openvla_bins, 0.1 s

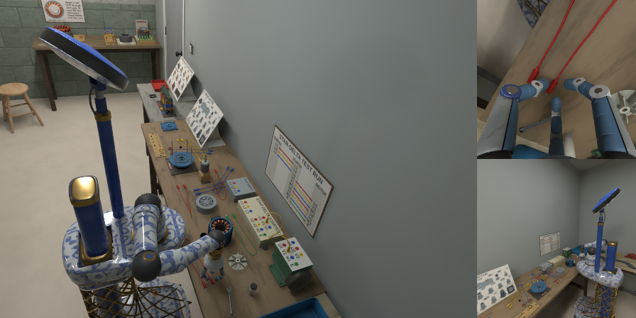R -119 529 1411, -12 81 58, 83 -24 51, 30, tips 0 -23 147, 19 12 147, -20 11 146. Base. Camera 1302, 11 -80 -59

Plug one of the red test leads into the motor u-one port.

127 132 131 128 128 128 54 128 128 128 128 128 128 128 128 128 128 128 128
